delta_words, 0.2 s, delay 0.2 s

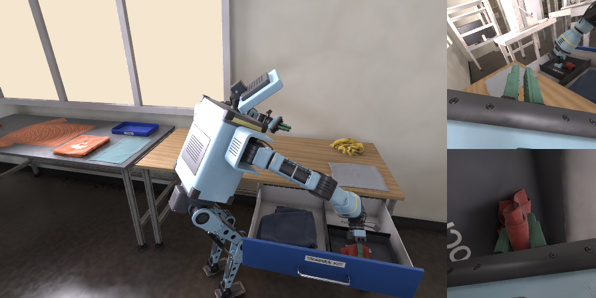R 606 995 854, -8 73 -68, -21 -68 -70, 21. L 382 592 1475, 71 5 -70, -62 51 -59, 9. Base. Camera 1031, -1 44 90, 100 3 0

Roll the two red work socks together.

R right 0 open 9 L right 0 open 1 B500500500
